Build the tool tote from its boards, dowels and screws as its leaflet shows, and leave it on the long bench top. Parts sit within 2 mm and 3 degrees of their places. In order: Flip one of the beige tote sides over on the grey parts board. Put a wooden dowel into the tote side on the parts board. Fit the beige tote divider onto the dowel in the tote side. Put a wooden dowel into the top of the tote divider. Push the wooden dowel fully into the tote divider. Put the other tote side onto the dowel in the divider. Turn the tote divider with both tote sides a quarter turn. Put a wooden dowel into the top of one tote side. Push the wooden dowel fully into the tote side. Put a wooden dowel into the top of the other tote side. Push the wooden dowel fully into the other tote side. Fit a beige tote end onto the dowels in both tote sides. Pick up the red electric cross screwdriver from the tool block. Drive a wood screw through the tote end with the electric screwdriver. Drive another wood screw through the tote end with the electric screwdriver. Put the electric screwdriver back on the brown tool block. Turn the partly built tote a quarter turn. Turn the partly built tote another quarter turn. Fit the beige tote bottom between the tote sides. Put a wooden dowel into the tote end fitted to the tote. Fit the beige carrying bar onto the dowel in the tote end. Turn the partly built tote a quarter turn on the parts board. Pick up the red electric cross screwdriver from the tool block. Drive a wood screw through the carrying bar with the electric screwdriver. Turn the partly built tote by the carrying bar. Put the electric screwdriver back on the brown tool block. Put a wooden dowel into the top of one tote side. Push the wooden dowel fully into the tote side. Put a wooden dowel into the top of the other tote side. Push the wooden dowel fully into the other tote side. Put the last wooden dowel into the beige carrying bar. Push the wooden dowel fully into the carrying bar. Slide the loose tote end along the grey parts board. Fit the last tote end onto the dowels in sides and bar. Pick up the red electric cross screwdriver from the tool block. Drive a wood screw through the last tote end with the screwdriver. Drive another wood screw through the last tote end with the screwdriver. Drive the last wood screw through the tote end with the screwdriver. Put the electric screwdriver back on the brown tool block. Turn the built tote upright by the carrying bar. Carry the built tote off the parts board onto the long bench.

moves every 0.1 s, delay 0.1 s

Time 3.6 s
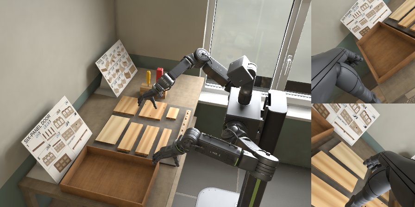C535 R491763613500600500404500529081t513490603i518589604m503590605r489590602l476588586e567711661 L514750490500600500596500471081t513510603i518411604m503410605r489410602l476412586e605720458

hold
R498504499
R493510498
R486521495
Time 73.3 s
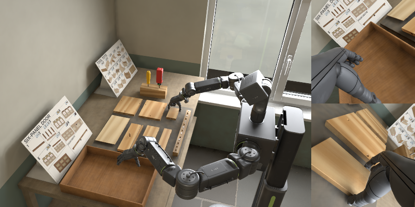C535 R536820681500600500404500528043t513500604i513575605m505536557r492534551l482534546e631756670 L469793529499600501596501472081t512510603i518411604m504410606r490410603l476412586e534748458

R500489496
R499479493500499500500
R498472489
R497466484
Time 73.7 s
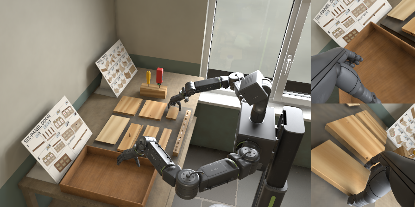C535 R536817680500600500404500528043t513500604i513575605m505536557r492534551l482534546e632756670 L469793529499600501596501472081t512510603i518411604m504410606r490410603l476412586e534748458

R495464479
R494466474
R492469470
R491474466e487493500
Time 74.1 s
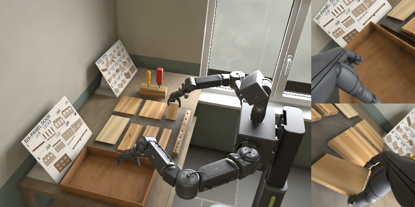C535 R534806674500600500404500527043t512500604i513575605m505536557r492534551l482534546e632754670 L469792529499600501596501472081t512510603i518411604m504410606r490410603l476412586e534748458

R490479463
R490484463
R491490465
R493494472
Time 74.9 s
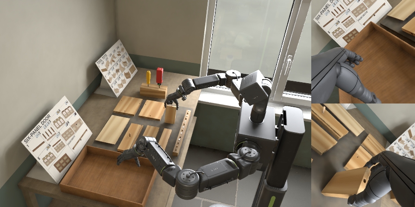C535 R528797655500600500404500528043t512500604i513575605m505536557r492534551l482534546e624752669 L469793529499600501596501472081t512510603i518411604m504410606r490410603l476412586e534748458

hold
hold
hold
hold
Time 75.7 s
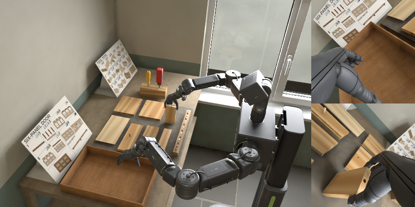C535 R528797654500600500404500527043t512500604i513575605m505536557r492534551l482534546e624752669 L469793529499600501596501472081t512510603i518411604m504410606r490410603l476412586e534748458

R501493499t501522499i502479498m500500498r500501498l500501498
R499488499m500500497
R497482497t502522499r500501498l500501498
R492476494i501479498m500501498
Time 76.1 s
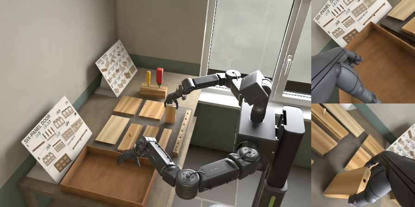C535 R528795654500600500404500527042t512501604i513574605m505537555r492535549l482535544e624751669 L469793529499600501596501472081t512510603i518411604m504410606r490410603l476412586e534748458

R487472490
R479472485
R474475481
R468480477500501500500
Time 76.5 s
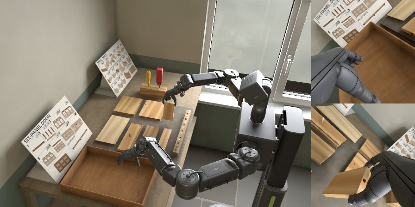C535 R524787652500600500404500527042t512501604i513574605m505538553r492536548l481535543e619749668 L469792529499600501596501472081t512510603i518411604m504410606r490410603l476412586e534748458

R464485475
R461491473
R460496471e454494479
R459499470
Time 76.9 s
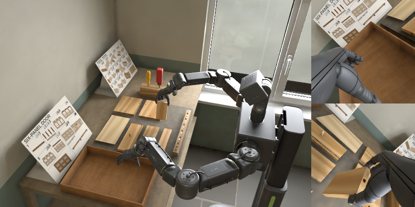C535 R512781644501600500404501528042t512501604i513574605m505538553r492536548l481535543e605748664 L469793529499600501596501472081t512510603i518411604m504410606r490410603l476412586e534748458

R458499471
R458499471
R459499471
R459499471
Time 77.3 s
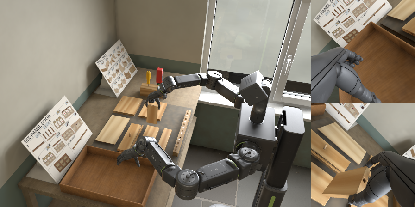C535 R499781635501600500404501528042t512501604i513574605m505538553r492536548l481535543e589746656 L469793529499600501596501472081t512510603i518411604m504410606r490410603l476412586e534748458

R459499472
R458499472
R459500472
R461501473
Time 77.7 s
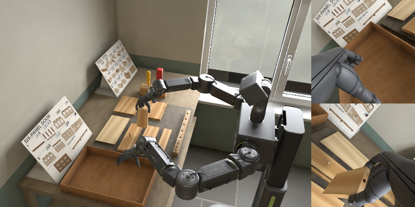C535 R482781624501600500404501528042t512501604i513574605m505538553r492536548l481535543e576745644 L469793529499600501596501472081t512510603i518411604m504410606r490410603l476412586e534748458

R463501475
R469503479
R475505483
R484507488
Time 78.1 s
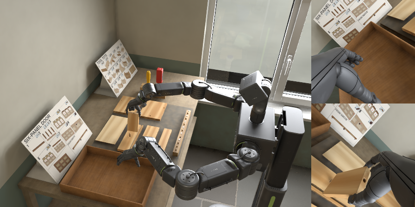C535 R469782616501600500404501528042t512501604i513574605m505538553r492536548l481535543e565745627 L469793529499600501596501472081t512510603i518411604m504410606r490410603l476412586e534748458

R491508493
R497507498
R500505500
hold
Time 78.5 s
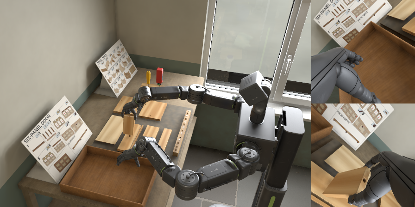C535 R464784612501600500404501528042t512501604i513574605m505538553r492536548l481535543e561746618 L469793529499600501596501472081t512510603i518411604m504410606r490410603l476412586e534748458

hold
hold
hold
hold
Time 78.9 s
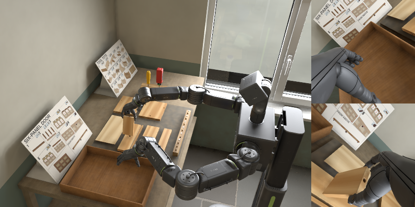C535 R463785612500600500404500528042t512501604i513574605m505538553r492536548l481535543e561746618 L469793529499600501596501472081t512510603i518411604m504410606r490410603l476412586e534748458

R503500501
R504500502
hold
hold
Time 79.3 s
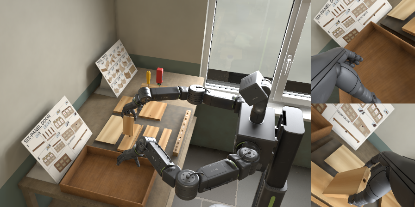C535 R463785612500600500404500528042t512501604i513574605m505538553r492536548l481535543e561746618 L469793529499600501596501472081t512510603i518411604m504410606r490410603l476412586e534748458

hold
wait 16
Rt503522499m500500499r500501499
hold
hold
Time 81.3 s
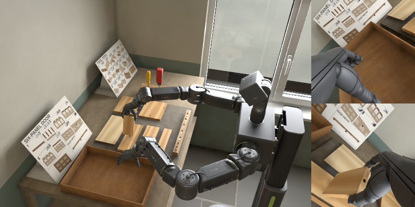C535 R464785613500600500404500528042t513501604i513574605m505538553r492536547l481535543e561747619 L469793529499600501596501472081t512510603i518411604m504410606r490410603l476412586e534748458

hold
hold
Rt500522499
hold
hold
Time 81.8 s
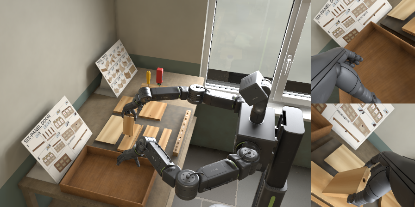C535 R464785613500600500404500528042t514501605i513574605m505538552r492537547l481535543e561747619 L469793529499600501596501472081t512510603i518411604m504410606r490410603l476412586e534748458

hold
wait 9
Rt499522499
hold
hold
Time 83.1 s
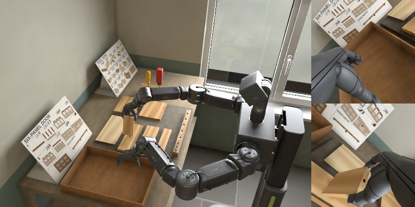C535 R464785613500600500404500528042t513501604i513574605m505538552r492537547l481535543e561747619 L469793529499600501596501472081t512510603i518411604m504410606r490410603l476412586e534748458

R503499500
R503499500501500500500
R503499499502500499500
R502499498503500499500t502522499
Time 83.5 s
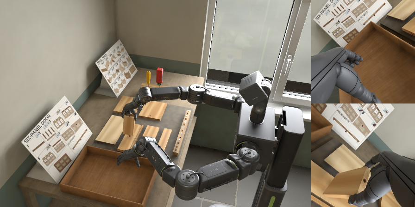C535 R464785613500600500404500528042t511502604i513574605m505538552r492537547l481535543e561747619 L469793529499600501596501472081t512510603i518411604m504410606r490410603l476412586e534748458

R502499498504500499500
R502499498505500499500
R502499497506500498500
R502499497506500498500
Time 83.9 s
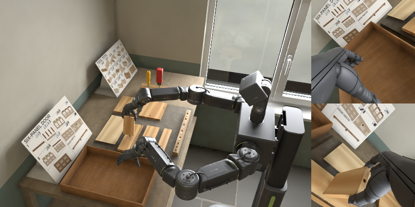C535 R464786612502600505404500528042t512502604i513574605m505538552r492537547l481535543e561746617 L469793529499600501596501472081t512510603i518411604m504410606r490410603l476412586e534748458

R502500497506500498500
R502500497506500499500
R502500497506500499500
R502499497506500499500
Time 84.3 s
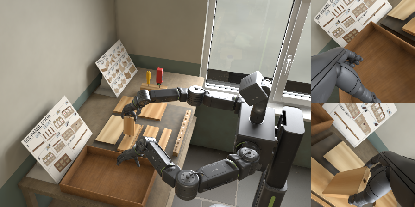C535 R464786611504599512404501528042t512502604i513574605m505538552r492537547l481535543e559746613 L469793529499600501596501472081t512510603i518411604m504410606r490410603l476412586e534748458

R502499497506500498500
R502499498506500498500
R502500497506500498500
R503500498506500499500
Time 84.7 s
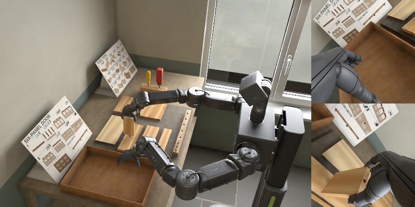C535 R464786610506598518404501528042t512501604i513574605m505538552r492537547l481535543e558745609 L469793529499600501596501472081t512510603i518411604m504410606r490410603l476412586e534748458

R503500498505500499500
R503499499504500499500
R503499499503500499500
hold
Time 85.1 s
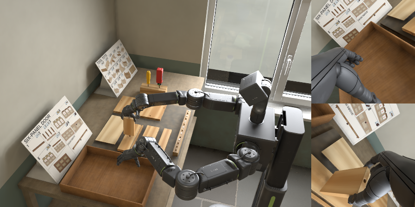C535 R463786610508597525404501528042t512501604i513574605m505538552r492537547l481535543e558745605 L469793529499600501596501472081t512510603i518411604m504410606r490410603l476412586e534748458

R503500500
hold
hold
Rt503522499
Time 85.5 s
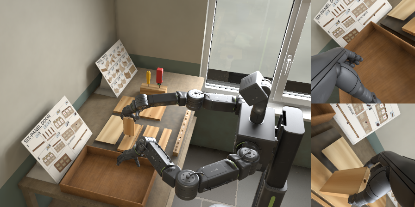C535 R463786610509596527404501528042t512501604i513574605m505538552r492537547l481535543e557745603 L469793529499600501596501472081t512510603i518411604m504410606r490410603l476412586e534748458

hold
hold
hold
Rt500522499
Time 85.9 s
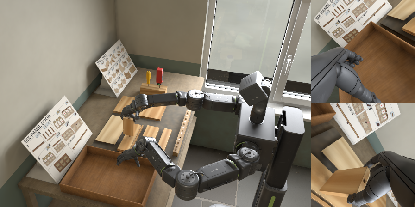C535 R463786609509596527404501528042t514501605i513574605m505538552r492537547l481535543e557745603 L469793529499600501596501472081t512510603i518411604m504410606r490410603l476412586e534748458

hold
hold
hold
hold
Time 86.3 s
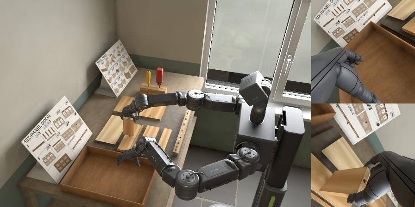C535 R463786609509596527404501528042t514501605i513574605m505538552r492537547l481535543e557745603 L469793529499600501596501472081t512510603i518411604m504410606r490410603l476412586e534748458

hold
hold
hold
Rt499522499
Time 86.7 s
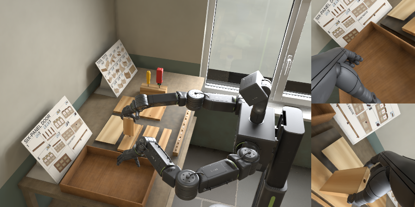C535 R463786609509596527404501528042t514501605i513574605m505538552r492537547l481535543e557745603 L469793529499600501596501472081t512510603i518411604m504410606r490410603l476412586e534748458

hold
hold
hold
hold
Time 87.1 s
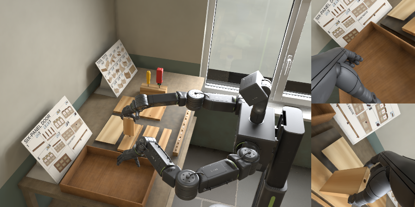C535 R463786609509596527404501528042t512501604i513574605m505538552r492537547l481535543e557745603 L469793529499600501596501472081t512510603i518411604m504410606r490410603l476412586e534748458

hold
hold
hold
hold
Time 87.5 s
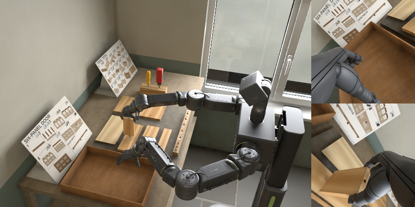C535 R463786609509596527404501528042t512502604i513574605m505538552r492537547l481535543e557745603 L469793529499600501596501472081t512510603i518411604m504410606r490410603l476412586e534748458

hold
hold
hold
hold
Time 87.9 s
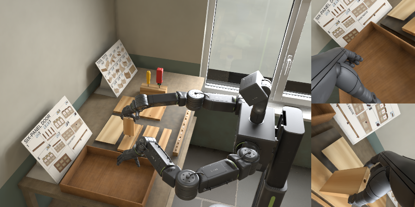C535 R463786609509596527404501528042t512502604i513574605m505538552r492537547l481535543e557745603 L469793529499600501596501472081t512510603i518411604m504410606r490410603l476412586e534748458

hold
hold
R504499500501500500500
hold
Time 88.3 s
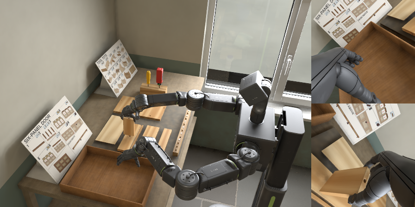C535 R463786609509596527404501528042t512502604i513574605m505538552r492537547l481535543e557745603 L469793529499600501596501472081t512510603i518411604m504410606r490410603l476412586e534748458

R504499500502500500500
R503499500503500499500
R503499500504500499500
R503499500505500499500
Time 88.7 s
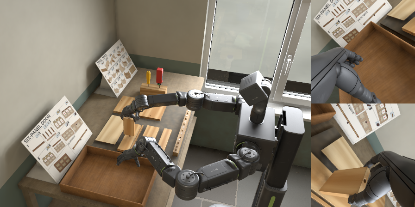C535 R463786609509595529404500528042t512502604i513574605m505538552r492537547l481535543e557745602 L469793529499600501596501472081t512510603i518411604m504410606r490410603l476412586e534748458

R504499500505500499500
R504499501505501499500
R504499500
R504500500503500500500
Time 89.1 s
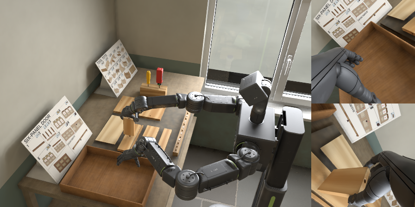C535 R463786609511594534404500529042t512502604i513574605m505538552r492537547l481535543e557746597 L469793529499600501596501472081t512510603i518411604m504410606r490410603l476412586e534748458

R504499500502500500500
hold
Rt502522499
hold
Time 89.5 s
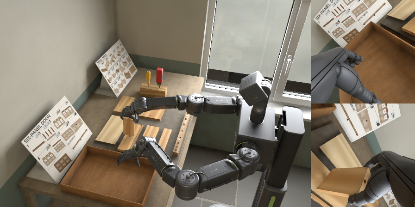C535 R463786609511593536404500529042t512502604i513574605m505538552r492537547l481535543e557746594 L469793529499600501596501472081t512510603i518411604m504410606r490410603l476412586e534748458

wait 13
Rt500522499
hold
hold
hold
hold
hold
hold
hold
hold
hold
hold
hold
hold
R505500502
hold
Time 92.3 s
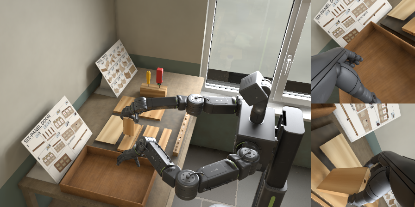C535 R463786609511593536404500529042t513501605i513574605m505538552r492537547l481535543e557746593 L469793529499600501596501472081t512510603i518411604m504410606r490410603l476412586e534748458

R505500504
R506499505
R506499506
R506499506
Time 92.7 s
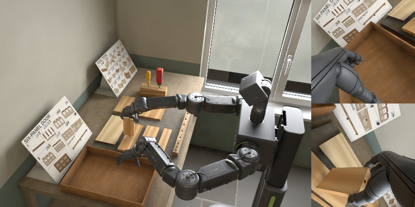C535 R464786610511592536404500529042t513501605i513574605m505538552r492537547l481535543e557746597 L469793529499600501596501472081t512510603i518411604m504410606r490410603l476412586e534748458

R505500505
R505500504
hold
Rt499522499
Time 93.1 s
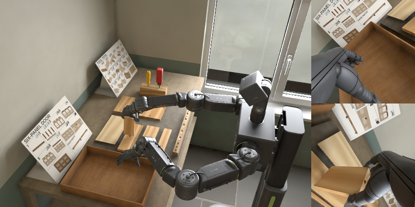C535 R464786612511592536404500529042t513501605i513574605m505538552r492537547l481535543e557746602 L469793529499600501596501472081t512510603i518411604m504410606r490410603l476412586e534748458

hold
hold
hold
hold
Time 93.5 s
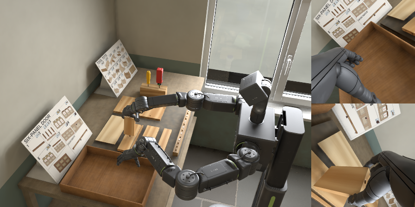C535 R465786612511593536404500529042t512502604i513574605m505538552r492537547l481535543e557746602 L469793529499600501596501472081t512510603i518411604m504410606r490410603l476412586e534748458

hold
R504499501
hold
hold
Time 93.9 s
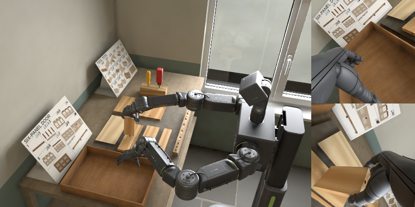C535 R465786612511593536404500529042t512502604i513574605m505538552r492537547l481535543e557746602 L469793529499600501596501472081t512510603i518411604m504410606r490410603l476412586e534748458

hold
hold
hold
hold
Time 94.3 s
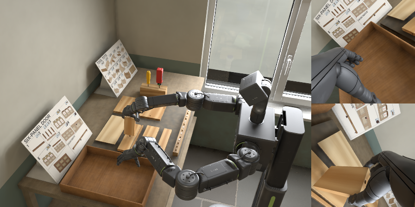C535 R465786612511593536404500529042t512502604i513574605m505538552r492537547l481535543e557746603 L469793529499600501596501472081t512510603i518411604m504410606r490410603l476412586e534748458

hold
hold
Rt502522499
hold
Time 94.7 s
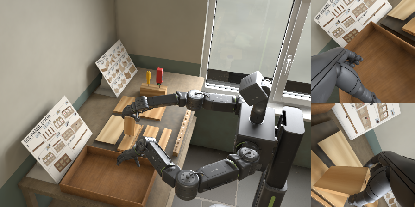C535 R465786612511593536404500529042t512502604i513574605m505538552r492537547l481535543e557746603 L469793529499600501596501472081t512510603i518411604m504410606r490410603l476412586e534748458

hold
hold
hold
hold
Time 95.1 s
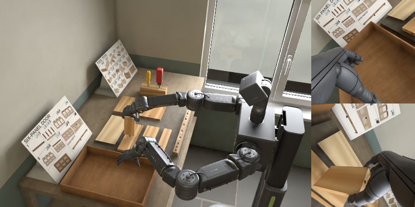C535 R465786612511593536404500529042t513501604i513574605m505538552r492537547l481535543e557746603 L469793529499600501596501472081t512510603i518411604m504410606r490410603l476412586e534748458

hold
hold
hold
hold
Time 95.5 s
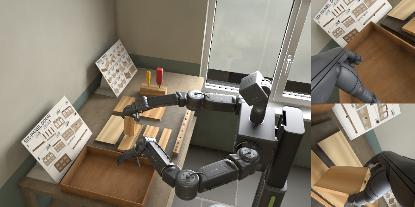C535 R465786612511593536404500529042t513501604i513574605m505538552r492537547l481535543e557746603 L469793529499600501596501472081t512510603i518411604m504410606r490410603l476412586e534748458

hold
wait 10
R503499502
hold
R504499504
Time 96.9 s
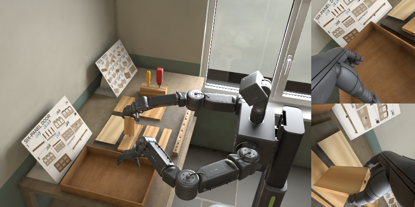C535 R465786612511593536404500529042t513501604i513574605m505538552r492537547l481535543e557746603 L469793529499600501596501472081t512510603i518411604m504410606r490410603l476412586e534748458

R504499505
R504499506
R504500506
R504500505
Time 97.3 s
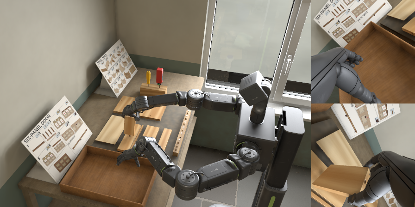C535 R465786613511593536404500529042t513501604i513574605m505538552r492537547l481535543e558745604 L469793529499600501596501472081t512510603i518411604m504410606r490410603l476412586e534748458

R504500505500499500500
hold
hold
hold
